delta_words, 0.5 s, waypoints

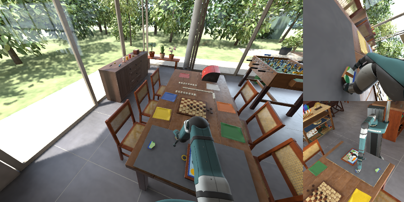R 259 927 640, 37 91 17, -37 -3 93, 30, tips 16 15 124, 15 77 125, 6 44 68. Base. Camera 1715, 0 61 80, 100 0 0

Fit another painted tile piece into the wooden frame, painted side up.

R down 1 near 1 tipaway 4 ccw 9 tipright 10 open 4t500497500i500503500
